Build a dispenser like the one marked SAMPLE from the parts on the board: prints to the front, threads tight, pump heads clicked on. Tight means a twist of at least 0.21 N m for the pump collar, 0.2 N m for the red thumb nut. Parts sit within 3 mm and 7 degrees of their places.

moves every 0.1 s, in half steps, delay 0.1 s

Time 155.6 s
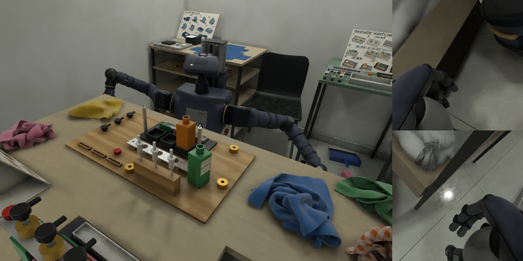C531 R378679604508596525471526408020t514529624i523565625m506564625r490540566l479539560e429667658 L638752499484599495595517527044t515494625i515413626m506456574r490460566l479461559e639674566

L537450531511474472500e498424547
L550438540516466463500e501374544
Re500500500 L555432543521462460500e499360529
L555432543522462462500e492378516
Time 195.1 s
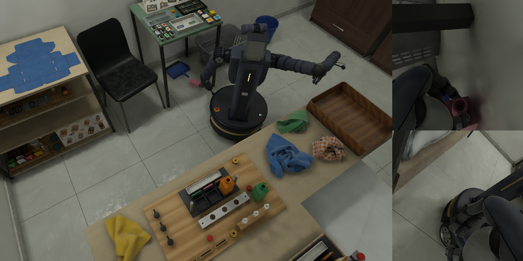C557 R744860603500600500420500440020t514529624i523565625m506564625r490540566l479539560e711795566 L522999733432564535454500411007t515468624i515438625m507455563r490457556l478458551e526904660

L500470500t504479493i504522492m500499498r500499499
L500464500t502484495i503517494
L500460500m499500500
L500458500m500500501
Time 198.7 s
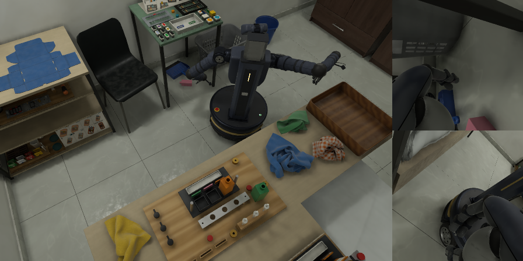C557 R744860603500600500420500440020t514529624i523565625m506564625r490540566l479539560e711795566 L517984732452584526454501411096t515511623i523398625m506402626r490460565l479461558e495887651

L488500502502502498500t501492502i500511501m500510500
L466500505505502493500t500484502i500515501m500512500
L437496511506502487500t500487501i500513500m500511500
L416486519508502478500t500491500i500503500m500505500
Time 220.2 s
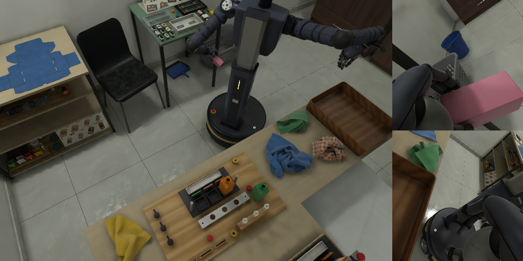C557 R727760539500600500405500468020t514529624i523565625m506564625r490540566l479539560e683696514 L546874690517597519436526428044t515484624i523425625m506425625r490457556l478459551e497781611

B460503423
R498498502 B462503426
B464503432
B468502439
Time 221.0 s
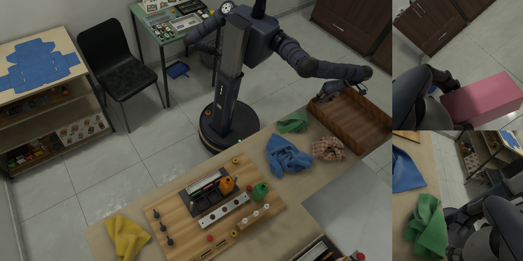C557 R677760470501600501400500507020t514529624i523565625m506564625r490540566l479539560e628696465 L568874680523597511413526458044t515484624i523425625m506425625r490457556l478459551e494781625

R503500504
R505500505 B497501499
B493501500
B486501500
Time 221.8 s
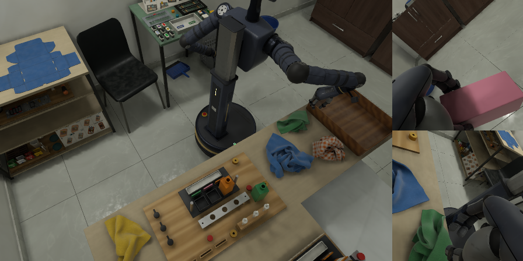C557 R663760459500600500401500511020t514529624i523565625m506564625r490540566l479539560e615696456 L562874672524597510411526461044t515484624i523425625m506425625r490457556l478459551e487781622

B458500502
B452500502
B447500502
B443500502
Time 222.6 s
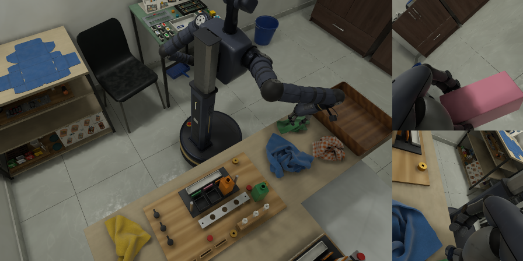C557 R629760432500600500401500511020t514529624i523565625m506564625r490540566l479539560e582696429 L527874644524597510411526461044t515484624i523425625m506425625r490457556l478459551e453781594

B428500501
B427500501
B425500501
B425499501
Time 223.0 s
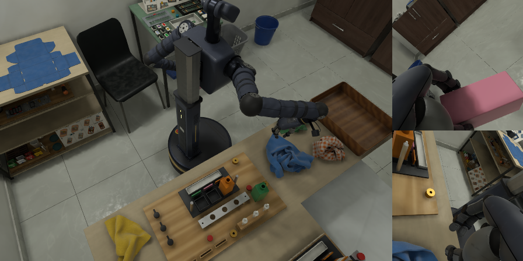C557 R604760412500600500401500511020t514529624i523565625m506564625r490540566l479539560e558696410 L503874625524597510411526461044t515484624i523425625m506425625r490457556l478459551e429781575

B425499501
B425500500
B425500499
B426500500
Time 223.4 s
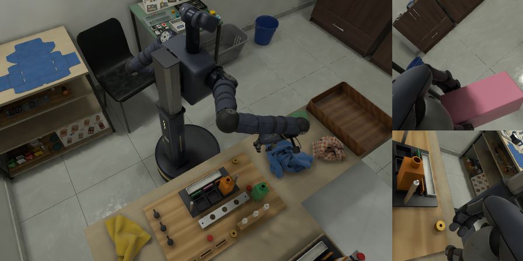C557 R579760392500600500401500511020t514529624i523565625m506564625r490540566l479539560e533696390 L478874604524597510412526461044t515484624i523425625m507425625r490457556l478459551e404781555

B428500500
B431500500
B434500500
B437500500
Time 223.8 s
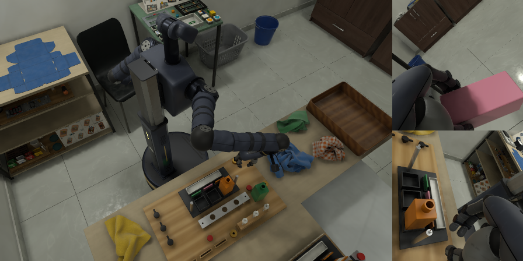C557 R556760373500600500401500511020t514529624i523565625m506564625r490540566l479539560e509696371 L454874585524597510412526461044t515484624i523425625m507425625r490457556l478459551e380781536

B440500500
B444500500
B448500500
B453500500
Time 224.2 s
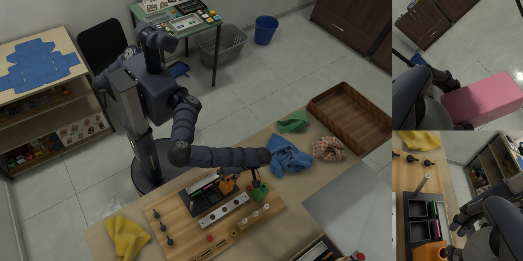C557 R536760357500600500401500511020t514529624i523565625m506564625r490540566l479539560e489696355 L434874570524597510412526461044t515484624i523425625m507425625r490457556l478459551e360781520

B458500500
B464500500
B469500500
B475500500
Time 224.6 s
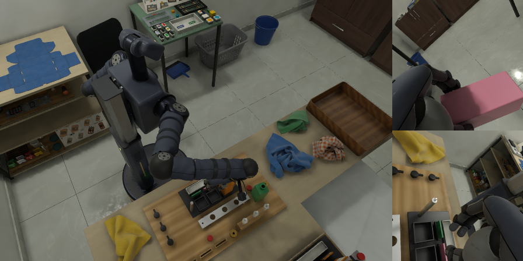C557 R523760347500600500401500511020t514529624i523565625m506564625r490540566l479539560e474696343 L421874559524597510412526461044t515484624i523425625m507425625r490457556l478459551e346781508

B480500500
B486500499
B492500499
Lt504460487m499521492 B498500498
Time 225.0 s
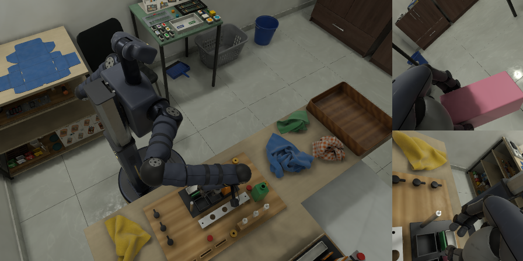C557 R517760342500600500401500510020t514529624i523565625m506564625r490540566l479539560e467696338 L415874554524597510412526461044t515484624i523425625m507425625r490457556l478459551e339781503

B500500494
B501500486
B500500478
R497500496 B500500472
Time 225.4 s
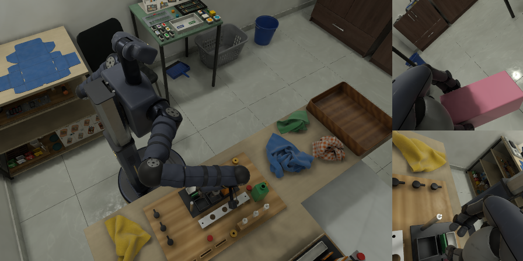C557 R515760341500600500401500512020t514529624i523565625m506564625r490540566l479539560e465696337 L416874554524597509411526462044t516484624i523425625m506425625r490457556l478459551e339781504

B500500466
B500500459
B500500453
B500500447
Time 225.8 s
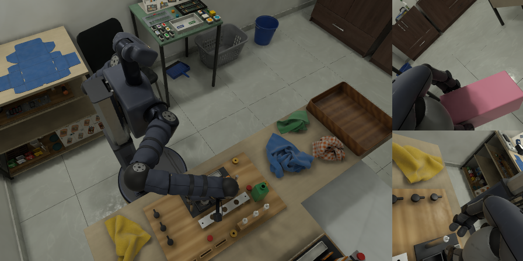C557 R502760330500600500403500523020t514529624i523565625m506564625r490540566l479539560e454696333 L429874554525597507407526473044t516484624i523425625m506425625r490457556l478459551e345781512

R498500498 B500500442
L502500500 B500500436
B501500432
B501500428
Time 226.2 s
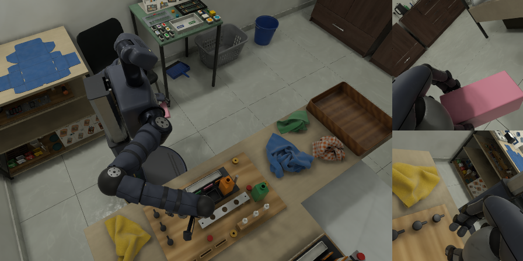C557 R480760318500600500408500540020t514529624i523565625m506564625r490540566l479539560e435696329 L448874552526597502404526490044t516484624i523425625m506425625r490457556l478459551e357781524

B500500424
B500500421
B500500418
R498498500 B500500416
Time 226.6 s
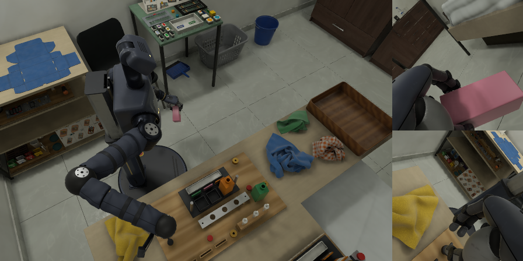C557 R450760309501600500420500560020t514529624i523565625m506564625r490540566l479539560e409696330 L472874543525597496404526512044t516484624i523425625m506425625r490457556l478459551e377781537

B500500415
B500500414
B500500414
B500500414
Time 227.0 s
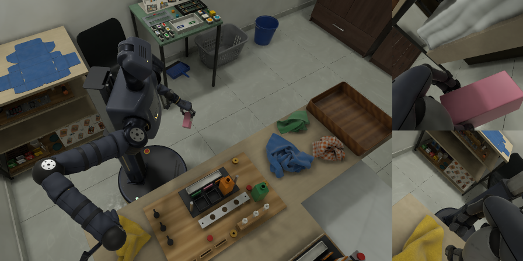C557 R414760306501600500438500578020t514529624i523565625m506564625r490540566l479539560e380696337 L494874528524597490410526535044t516484624i523425625m506425625r490457556l478459551e401781545

B500500415
R500500500 B500500416
B500500419
B500500422
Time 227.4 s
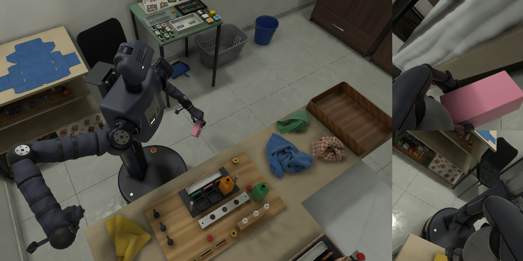C557 R380760313501600500459500591020t514529624i523565625m506564625r490540566l479539560e354696352 L513874508520597485422526557044t516484624i523425625m506425625r490457556l478459551e426781548

B500500425
B501500428
B501500433
R502500500 B500500438
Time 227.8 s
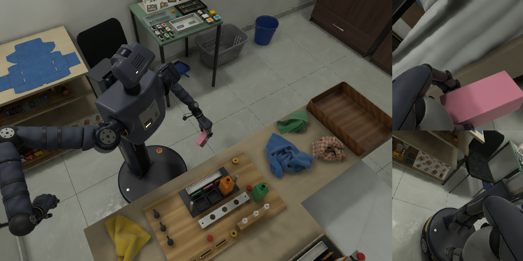C557 R352760326501600500480500598020t514529624i523565625m506564625r490540566l479539560e335696370 L524874487517597480436526572044t516484624i523425625m506426625r490457556l478459551e449781545

B500500443
B500500449
B500500455
R502500498 B500500462
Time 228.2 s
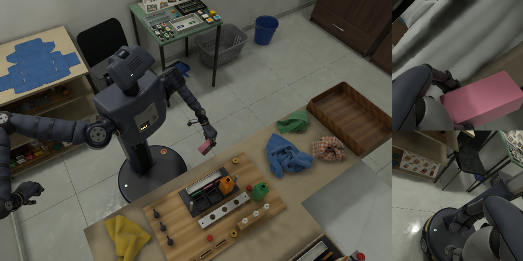C557 R335760337501600500494500600020t514529624i523565625m506564625r490540566l479539560e323696386 L529874472514597478447526581044t516484624i523425625m506426625r490457556l478459551e466781539

B500500468
L500500502 B500500475
B500500482
R502500500 B500500489
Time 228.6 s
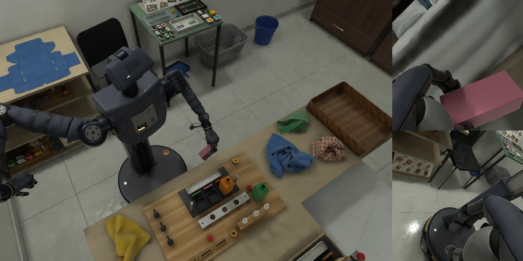C557 R325760346500600500504500600020t514529624i523565625m506564625r490540566l479539560e318696396 L531874461511597477456526586044t516484624i523425625m506426625r490457556l478459551e475781534

hold
hold
hold
hold
L505480505499506494500
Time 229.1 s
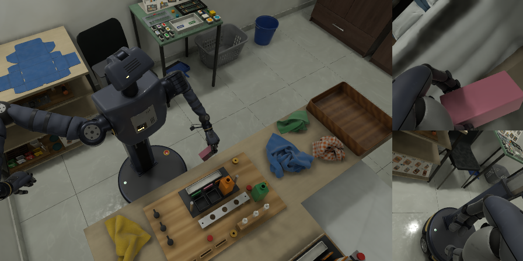C557 R323760348500600500506500600020t514529624i523565625m506564625r490540566l479539560e317696398 L531874459511597477457526587044t516484624i523425625m506426625r490457556l478459551e476781533

L513458512498512488500
L520434520497518484500
L525416524496520480500e494458530
L529406523496522478500
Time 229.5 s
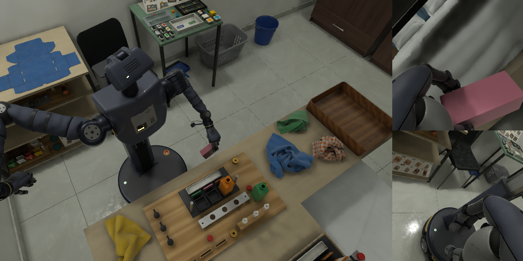C557 R323760348500600500506500600020t514529624i523565625m506564625r490540566l479539560e317696398 L534866462516595475466530589044t516484624i523425625m506426625r490457556l478459551e474777536

L531404520496522480500
L530404517496520482500
L529404511496520480500
L528404509496520480500e483486505
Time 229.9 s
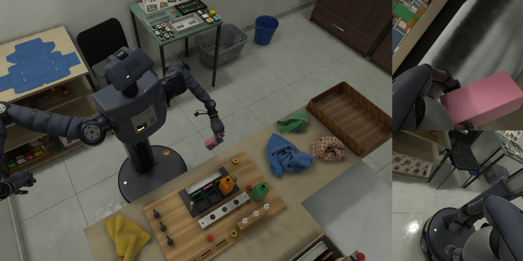C557 R323760348500600500506500600020t514529624i523565625m506564625r490540566l479539560e317696398 L540846466525592469485535592044t516484624i523425625m506426625r490457556l478459551e474767542

L530404506496520480500e472508493
R498500500 L529404502496520480500e475524485
L528404497496520480500t502460487e486534478
L529404492496520480500e497544474
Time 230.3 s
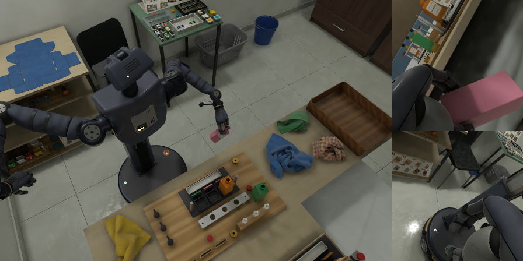C557 R323760348500600500506500600020t514529624i523565625m506564625r490540566l479539560e317696398 L546827467533587463502538592044t516484624i523425625m506426625r490457556l478459551e469767542

L530406486496522480500e512552469
L529408480496522480500e532542475
L527408474496522478500
L528410466496524478500
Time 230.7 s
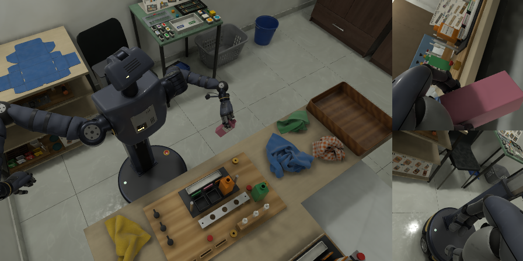C557 R323760348500600500506500600020t514529624i523565625m506564625r490540566l479539560e317696398 L552807464539581455522539589044t516484624i523425625m506425625r490457556l478459551e471776537

L528414458495524476500
L528420447495526476500
L527426440495526476500e586490493
L525436432495526474500e589488488
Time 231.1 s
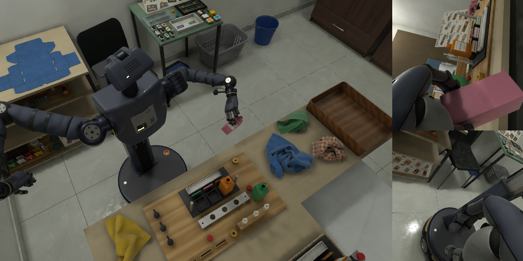C557 R323760348500600500506500600020t514529624i523565625m506564625r490540566l479539560e317696398 L558788456543572446544536583044t516484624i523425625m506425625r490457556l478459551e486777536

L526446424495526474500e592488482
L526460415495528474500e595488473
L525472409495528474500e594482469
L524488404493526475500e589482464
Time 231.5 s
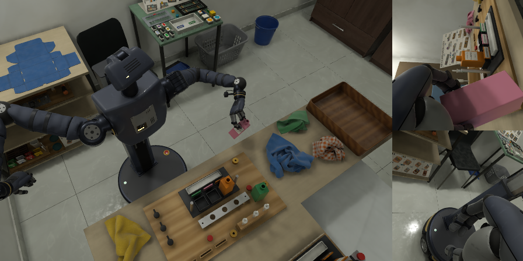C557 R323760348500600500506500600020t514529624i523565625m506564625r490540566l479539560e317696398 L565773438543561434568527569044t516484624i523425625m506425625r490457556l478459551e506773532

L522502404493524475500e583482457
L520516404495524476500e576484452
L520528406495524476500e571490445
L521540410496522478500
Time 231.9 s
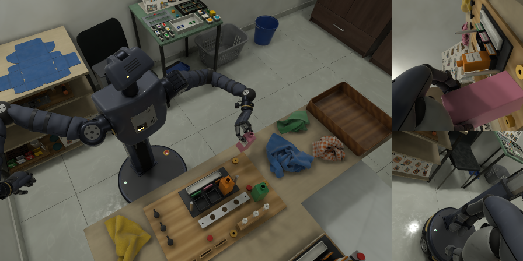C557 R323760348500600500506500600020t514529624i523565625m506564625r490540566l479539560e317696398 L569773417539551424583515553044t515484624i523425625m506425625r490457556l478459551e525769524

L520548415496520480500
L514546428495516485500
L511542443496512489500
L506532460498510490500
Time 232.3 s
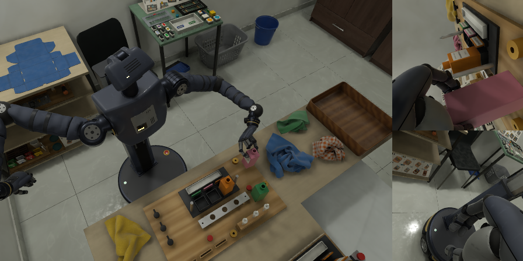C557 R323760348500600500506500600020t514529624i523565625m506564625r490540566l479539560e317696398 L573781399535544417591504540044t515484624i523425625m506425625r490457556l478459551e535772510

L503522475499506494500
L502510487
hold
hold
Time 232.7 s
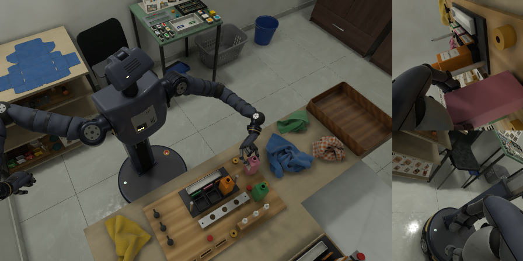C557 R323760348500600500506500600020t514529624i523565625m506564625r490540566l479539560e317696398 L574786393532541415593501536044t515484624i523425625m506425625r490457556l478459551e536776502

hold
L500504500502500498500
L498508500
L498508500
L500506500
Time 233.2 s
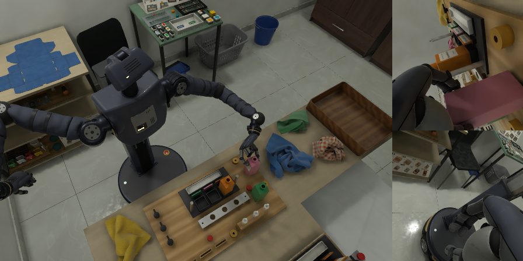C557 R323760348500600500506500600020t514529624i523565625m506564625r490540566l479539560e317696398 L574787393533542415593499536044t515484624i523425625m506425625r490457556l478459551e536776502

L500504500
L500504500
hold
hold
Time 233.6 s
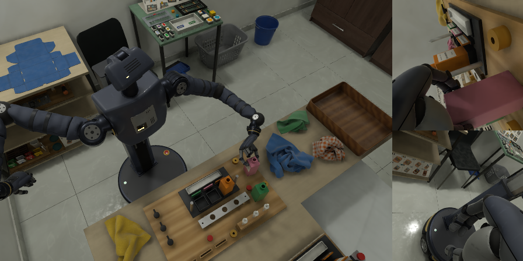C557 R323760348500600500506500600020t514529624i523565625m506564625r490540566l479539560e317696398 L574788393533542415593499536044t515484624i523425625m506425625r490457556l478459551e536777502

L500500500t502469492i499515497m499516494
Lt501489499i500505500m500506499
L500498500t500501500i500499500m500499500
L500496500t500502500i500498500m500498500
L500492502t500502500i500497500m500497500
L498490502t500503500i500496500m500496500
L498488502t500510499i500489500m500489500r500500503l500501504
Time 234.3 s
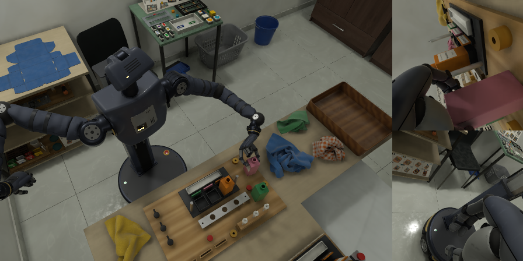C557 R323760348500600500506500600020t514529624i523565625m506564625r490540566l479539560e317696398 L574788393533542415593499536050t515487625i523423625m506423625r490457556l478459551e536776503

L500488500r500501504l500501503
L500486500t500505500r500502507l501502505
L500486500r500501504l500500503
L500490500t500499501r500500503l500500503
